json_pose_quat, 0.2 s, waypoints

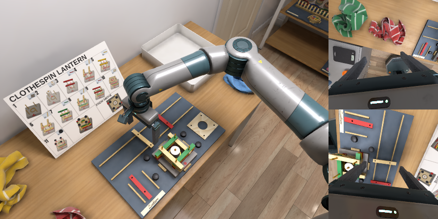R 661 -278 104, -1 1 -100, 94 -33 -1, 125. L 678 245 304, 0 0 -100, 0 -100 0, 128. Base. Camera 444 99 898, 18 -52 -83, -93 -37 3
{"right": {"position": [0.661, -0.278, 0.104], "rotation": [0.006, -0.815, -0.579, 0.002], "gripper": 0.125}, "left": {"position": [0.678, 0.245, 0.304], "rotation": [0.000, -1.000, -0.001, 0.001], "gripper": 0.128}, "base": [0.000, 0.000, 0.000]}

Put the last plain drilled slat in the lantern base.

{"right": {"position": [0.667, -0.281, 0.060], "rotation": [0.000, -0.815, -0.580, -0.002]}}
